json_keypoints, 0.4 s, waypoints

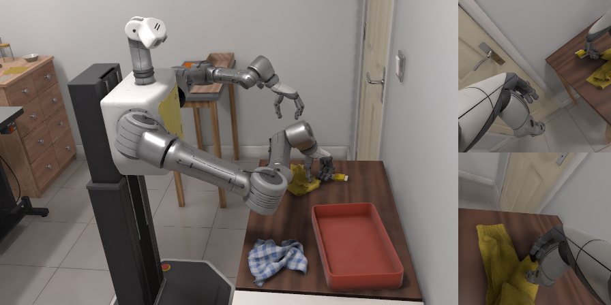R 594 129 804, -7 -6 -100, 75 66 -9, 35, tips 14 25 134, 25 77 135, 7 77 135, -12 78 131. L 485 421 923, 0 0 -100, -100 0 0, 51, tips 13 -17 134, 25 -84 135, 7 -85 135, -11 -85 131. Base. Camera 553 -1283 1681, -17 86 -47, 99 15 -8
{"right": {"points": [602.2, 136.5, 923.2, 572.8, 111.0, 806.4, 614.3, 147.3, 801.2], "thumb": [14.4, 25.2, 133.8], "index": [24.7, 76.7, 135.3], "middle": [6.6, 76.7, 135.1], "ring": [-11.5, 77.5, 131.2]}, "left": {"points": [485.0, 420.8, 1042.5, 449.6, 421.3, 922.4, 521.0, 421.2, 922.6], "thumb": [13.1, -17.1, 134.1], "index": [25.2, -84.4, 135.2], "middle": [6.7, -84.9, 135.0], "ring": [-11.2, -85.0, 131.4]}, "base": [0.0, 0.0, 0.000]}

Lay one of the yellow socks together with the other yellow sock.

{"right": {"points": [601.4, 136.2, 915.3, 576.1, 114.1, 797.9, 610.4, 144.1, 793.8], "thumb": [15.4, 29.1, 133.8], "index": [24.7, 71.7, 135.3], "middle": [6.6, 70.2, 135.1], "ring": [-11.5, 70.4, 131.2]}, "left": {"points": [485.2, 421.3, 1042.2, 449.8, 421.7, 922.1, 521.2, 421.5, 922.4], "thumb": [13.3, -16.8, 134.1], "index": [25.1, -84.5, 135.2], "middle": [6.7, -84.9, 134.9], "ring": [-11.2, -85.1, 131.5]}, "base": [0.1, 0.1, 0.000]}
